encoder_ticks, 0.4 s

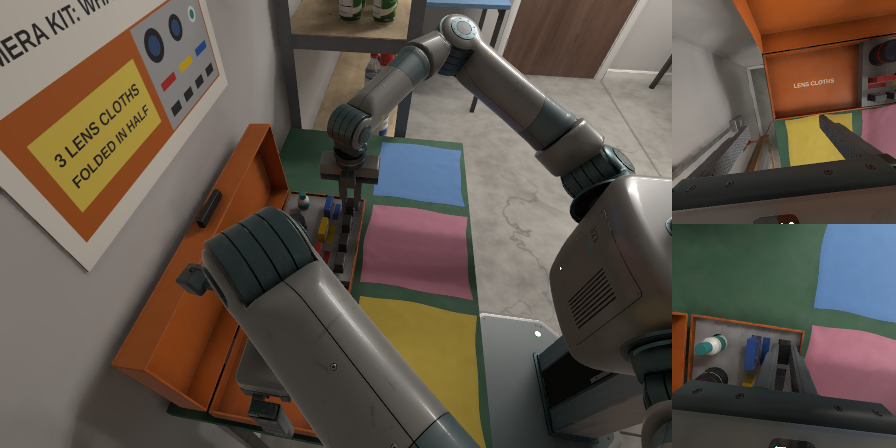R joints 120 30 -114 97 -69 86 -30, 611 -189 853, 0 -14 -99, -100 0 0, 19. L joints 130 37 -110 81 -60 101 -139, 622 283 1019, 0 0 -100, 0 -100 0, 128. Torso joints 461. Base. Camera 535 423 1503, 12 -64 -76, -99 -16 -2
3414,2385,747,3152,1261,3031,1707,19,3531,2474,798,2970,1363,3195,465,128,461,0,0,2048

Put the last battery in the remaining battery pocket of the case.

3412,2386,747,3152,1259,3030,1708,17,3530,2473,798,2968,1363,3195,465,128,461,0,0,2048
